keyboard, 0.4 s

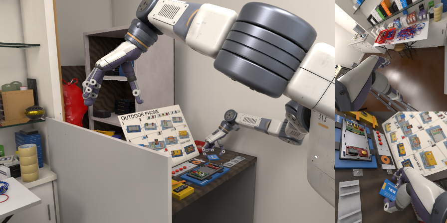R 234 477 1285, 0 100 0, -99 0 -11, 40, tips 15 9 116, 16 84 117, 7 43 74, -10 40 66, -21 39 59. L -128 86 623, 0 100 0, 100 0 1, 96, tips 15 12 123, 21 -106 124, 4 -106 125, -13 -107 122, -28 -104 102. Base. Camera 1311, 0 18 98, 100 1 0

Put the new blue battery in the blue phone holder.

R> f4 w1
